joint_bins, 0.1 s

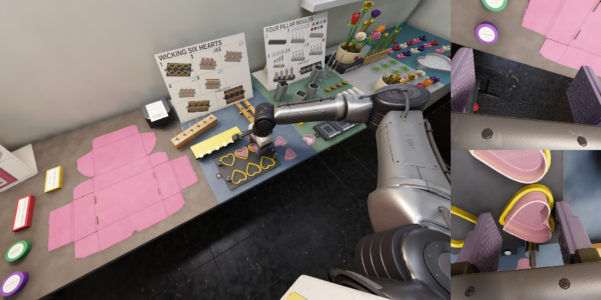R joints 84 69 -106 111 80 -71 -36, 442 -385 815, 0 0 -100, 98 -17 0, 56. L joints 100 48 -92 69 95 -98 21, 620 407 1043, 0 0 -100, 0 -100 0, 94. Torso joints 264. Camera 215 -42 1399, 42 -32 -85, -61 -79 0

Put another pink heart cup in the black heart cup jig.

131 131 131 130 131 123 127 151 128 128 128 128 128 128 128 255 128
